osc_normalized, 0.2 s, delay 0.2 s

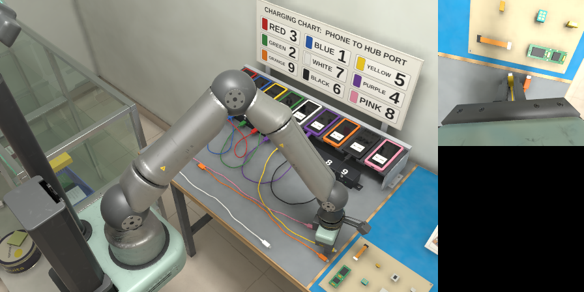R 426 -350 836, 3 -9 -100, -95 -30 0, 11. Base. Camera -172 -628 1879, 45 54 -71, 72 -69 -7

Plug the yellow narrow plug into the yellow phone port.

[0.086, 0.253, 0.139, 0.001, -0.002, 0.108, 1.00, 0.000, 0.000, 0.000]
